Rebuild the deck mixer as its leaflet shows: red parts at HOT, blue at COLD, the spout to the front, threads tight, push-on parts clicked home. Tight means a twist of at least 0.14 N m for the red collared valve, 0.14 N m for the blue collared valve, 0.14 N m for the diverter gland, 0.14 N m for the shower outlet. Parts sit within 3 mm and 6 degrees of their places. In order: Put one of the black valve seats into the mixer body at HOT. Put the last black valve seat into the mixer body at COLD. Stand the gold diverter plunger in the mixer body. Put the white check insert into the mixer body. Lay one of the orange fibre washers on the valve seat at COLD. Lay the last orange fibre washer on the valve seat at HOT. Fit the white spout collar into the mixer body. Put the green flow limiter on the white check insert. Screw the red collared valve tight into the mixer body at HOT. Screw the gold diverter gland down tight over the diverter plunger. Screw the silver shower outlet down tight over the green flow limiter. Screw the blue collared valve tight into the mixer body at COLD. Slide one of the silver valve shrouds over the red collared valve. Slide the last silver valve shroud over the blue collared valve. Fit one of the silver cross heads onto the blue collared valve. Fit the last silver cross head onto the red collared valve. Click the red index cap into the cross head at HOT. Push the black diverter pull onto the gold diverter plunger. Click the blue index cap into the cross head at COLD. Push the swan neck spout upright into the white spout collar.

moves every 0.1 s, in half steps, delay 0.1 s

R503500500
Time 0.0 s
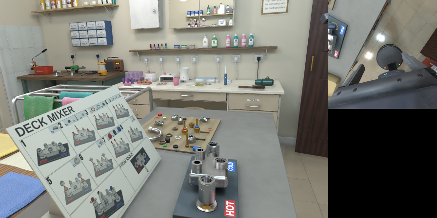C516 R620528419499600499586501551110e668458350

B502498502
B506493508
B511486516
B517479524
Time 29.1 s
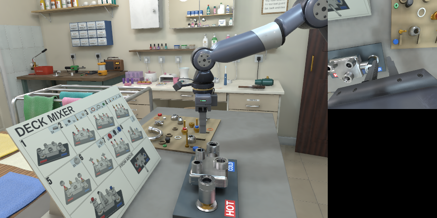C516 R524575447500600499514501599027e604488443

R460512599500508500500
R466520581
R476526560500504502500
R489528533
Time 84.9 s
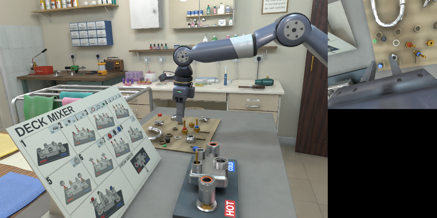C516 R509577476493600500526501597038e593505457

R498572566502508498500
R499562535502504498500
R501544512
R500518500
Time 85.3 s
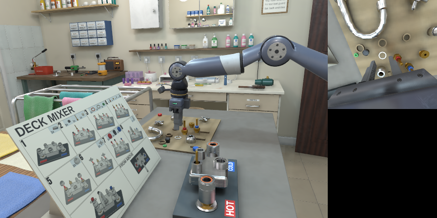C516 R509592488496600501530501595038e590516462

R502506500
hold
hold
hold
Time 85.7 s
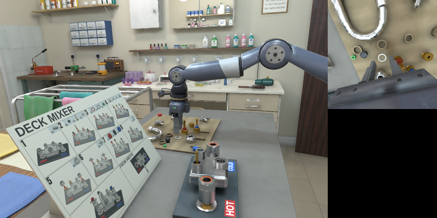C516 R508593488495600501530501595038e590516462

hold
hold
R502498498
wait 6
R502510502500500498500
R502522502497500497500
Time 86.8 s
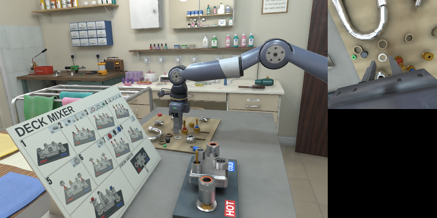C516 R508594488496600501530501595038e590517462

R502526502
R502522502
R502516500
R502512500
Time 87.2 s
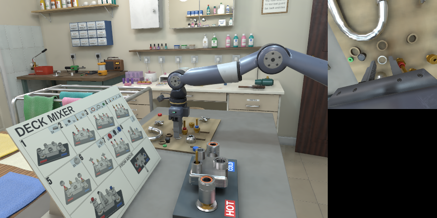C516 R508599488497600500530501595038e589521463

hold
hold
hold
R502498500500500500495
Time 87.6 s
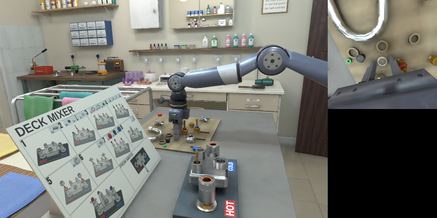C516 R508600488497600500530501595038e588521463

hold
R502498500500500500495
hold
R502498502500500500495
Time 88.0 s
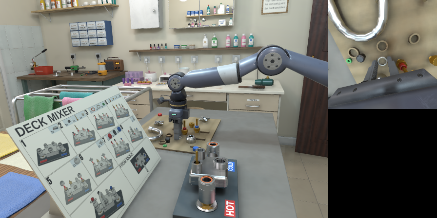C516 R508600488497600500530501595030e588521463

hold
R502500500500500500495
hold
R502498500
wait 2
R504476499
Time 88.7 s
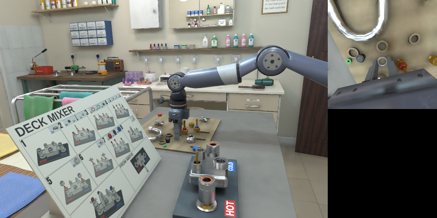C516 R508600488497600500530501595026e588522463

R505454493
R513438464
R522436430500502500500
R530436401
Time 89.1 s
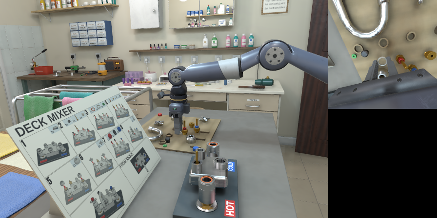C516 R510591483497600500531501595026e592509458

R536446390
R536454384500502498500
R535460380
R535464380500502500500
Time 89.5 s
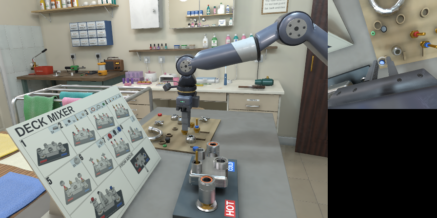C516 R517579458497600500532500595026e599492445

R537466379
R537470377498502500500
R537476377498502498500
R537482379500502498500
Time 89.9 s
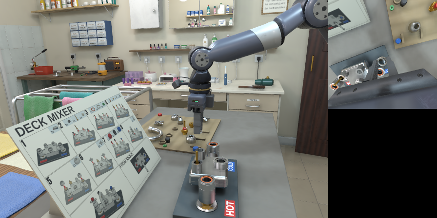C516 R526572428497600500534501594026e606483432

R537486379500502500500
R532498393
R528512412498502500500
R517524447
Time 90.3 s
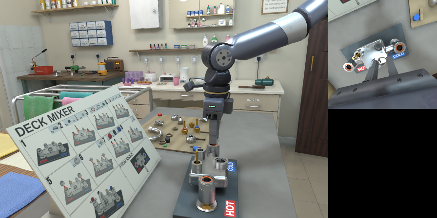C516 R532572406498600501535500594026e610481422

R509528477
R503518497
R502506502
hold
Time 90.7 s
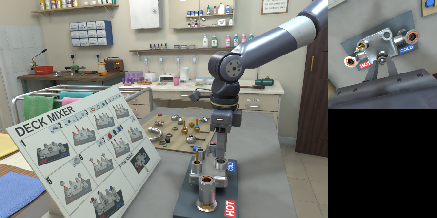C516 R534577401498600500535501594026e609482420

hold
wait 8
R503508503
R503516503
R500518502
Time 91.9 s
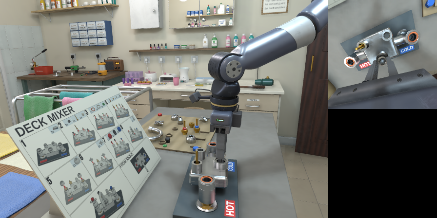C516 R534578402498600500535501594026e609483420

R500514502
R502506502
hold
hold
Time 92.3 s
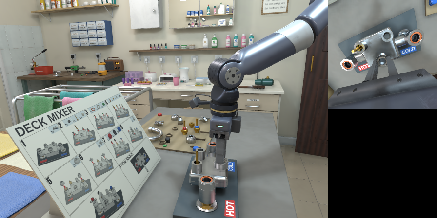C516 R533581402498600500535501594026e608483420

R502500502500500500510
hold
hold
hold
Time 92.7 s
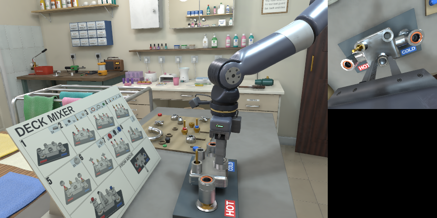C516 R533581402498600500535501594036e608483420

hold
hold
R500482508500502500500
R492468518500506502500
R472466549504518507500
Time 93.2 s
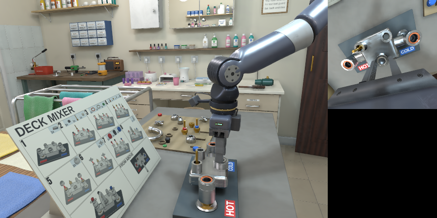C516 R532577403497600500537501593036e609482421

R454476582507528513500
R442490603507534515500
R438498612509538514500
R437506614511538514500
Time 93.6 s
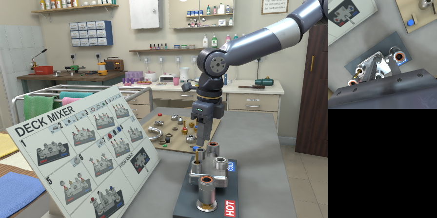C516 R520575424489599508559500581036e605485428

R437512614511538514500
R437518616513538514500
R439522614513538514500
R439526614515538513500
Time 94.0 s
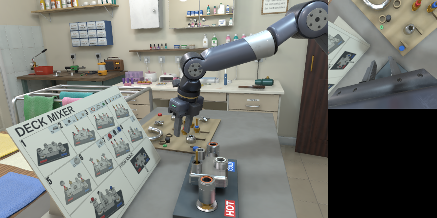C516 R504579452484596522582500558036e596496436

R442532611515538511500
R453540594514532509500
R464544571511524506500
R480542539507514505500
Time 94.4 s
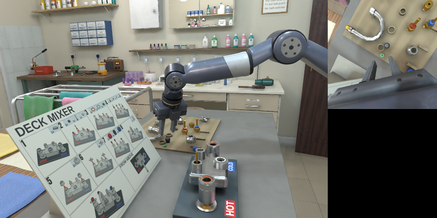C516 R495587469485593534592500540036e586515443

R493536516
R500518502
hold
R502500500500500500500
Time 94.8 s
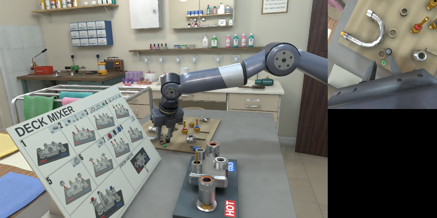C516 R494592471485592535593501538036e585519443

R502498500
hold
hold
hold
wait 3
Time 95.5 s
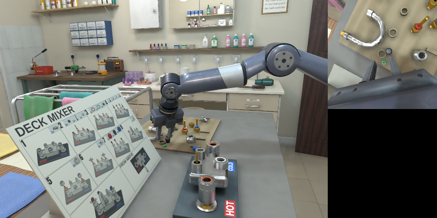C516 R494592471485592535593500538036e585519443

R502512502498500498495
R502524502496500499500
R502526502498500498495
R504520499498500500496
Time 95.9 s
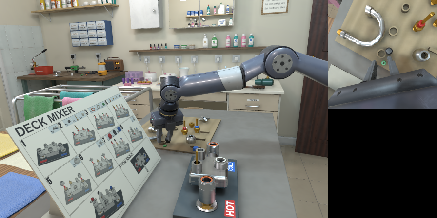C516 R494597471486593533593500538027e584522444

R504516499
R502510502500500500500
hold
hold
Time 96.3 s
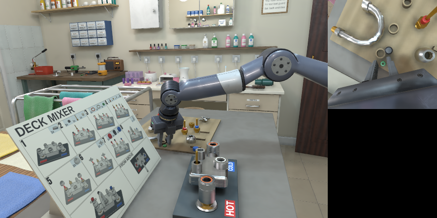C516 R494599471486593533593500538027e584523444

hold
hold
R502500502500500500493
hold
R502498502500500500493
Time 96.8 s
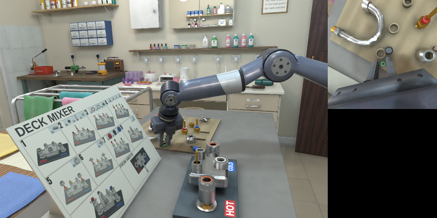C516 R494600471486593533593500538020e584523444

hold
R502498500500500500494
hold
R504498499500500500494
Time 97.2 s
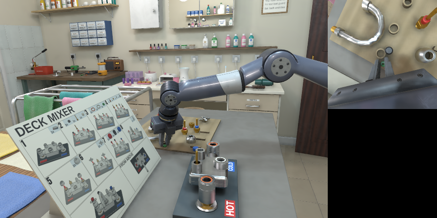C516 R494599471487593533593500538014e584523444

hold
R502498502
hold
hold
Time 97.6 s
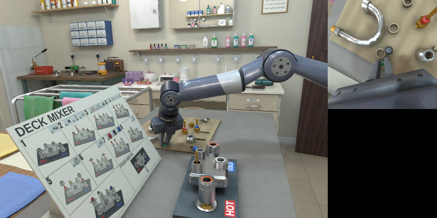C516 R494599471487593533593500538014e584523444

R502476500
R507454492
R519438465
R535434435500502500500
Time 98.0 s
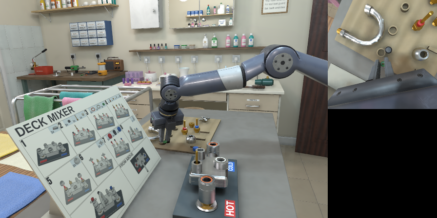C516 R496592467486593533593500538014e586516442

R546432412
R552438399
R554446392
R556450390498502500500
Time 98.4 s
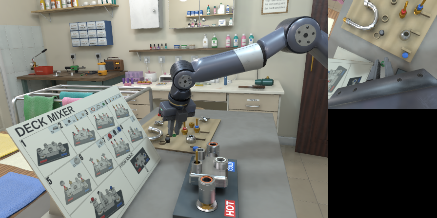C516 R506578446486593534593500537014e595498431

R558456389
R556462392500502498500
R551476403
R540490422
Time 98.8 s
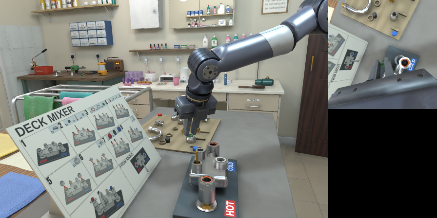C516 R517571423487593534593500536014e603488421

R526508451
R512522479
R505518495
hold
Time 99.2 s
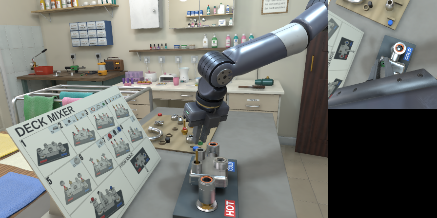C516 R521574416488593534593499536014e604488417

hold
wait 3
R502508502
R502518502
R502520502
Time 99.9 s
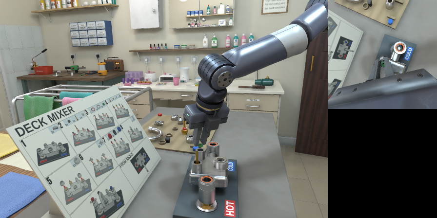C516 R521576416487593534593500536014e604489417

R502514502
R502506502
hold
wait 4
R502500502500502502510
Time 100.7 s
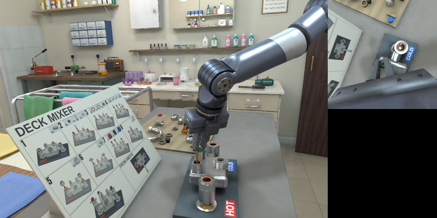C516 R521578416487593534593500536014e603489417

R502500502500502502509
R502500502500500500500
hold
hold
hold
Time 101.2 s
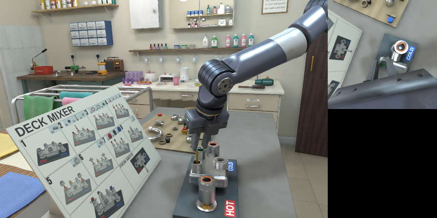C516 R521578416487593534594500535023e603489417

R503482505498498500514
R501466516498492498500
R498460547493478497500
R497466580490464494500
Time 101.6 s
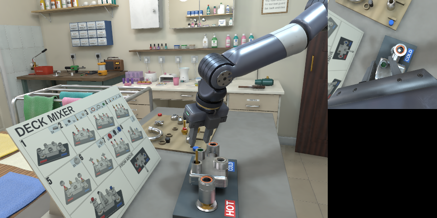C516 R520573421486594530590500543037e605486421

R496474603488456492500
R494484612488452492500
R495492618488450490500
R496496615490450490500
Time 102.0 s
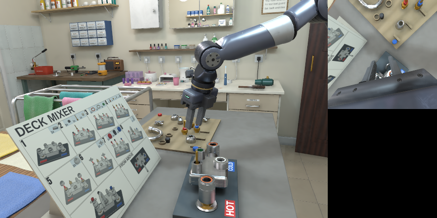C516 R519569444483597516570501571037e608482436

R496500615492450490500
R497504617493450487500
R497508619493450485500
R499512619495450485500
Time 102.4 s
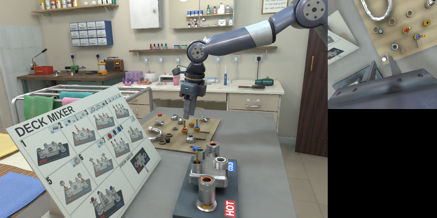C516 R517570470489599504539501592037e603488451

R500518615497450486500
R499524609497452488500
R499532592500460490500
R501538571500470492500
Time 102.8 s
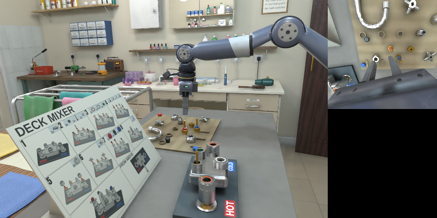C516 R516576493497600499505501600037e596504464

R502538538501484496500
R501534512
R500518500
hold
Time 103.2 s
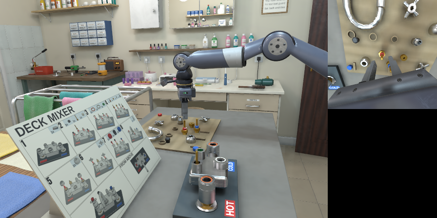C516 R516583498499600499498501600037e594510467

R502498500500500500500
hold
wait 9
R502514498500498500500
R502530498500496500500
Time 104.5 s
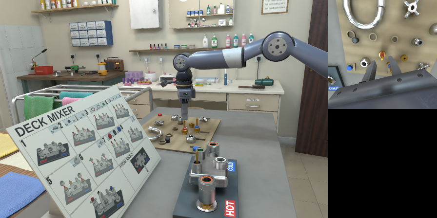C516 R516583498499600499497501600037e594511467

R502548500500494500500
R502556502
R502548500500498500500
R502530500
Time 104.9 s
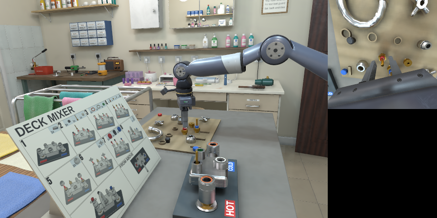C516 R516594498500600499494501600037e592515468

R502518500
R504512499
R502506500
hold
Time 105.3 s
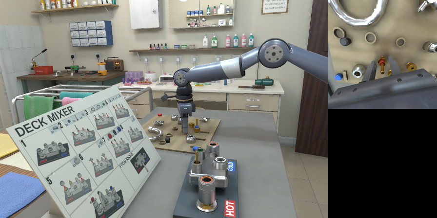C516 R516598498500600499494501600037e592516468

hold
hold
R502498500500500500463
hold
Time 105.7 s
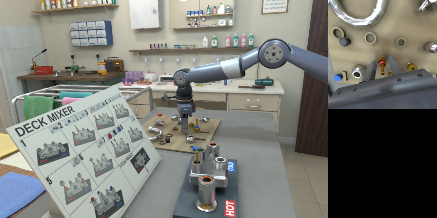C516 R516598498500600499494501600031e592516468

hold
hold
hold
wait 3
R502476500
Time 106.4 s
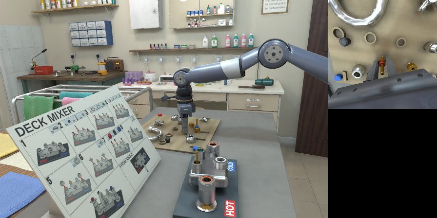C516 R516598498500600499494501600023e592516468

R503452493500492500500
R505434464500464502500
R506430433500436500500
R505432409500420500500
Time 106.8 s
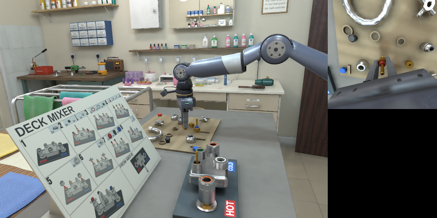C516 R517588493499600499476501597023e594507463

R504444397500416500500
R505452390500416500500
R507456388500414500500
R507462390500416500500
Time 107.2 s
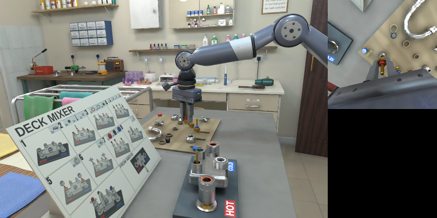C516 R517575467499600499418500557023e598495451

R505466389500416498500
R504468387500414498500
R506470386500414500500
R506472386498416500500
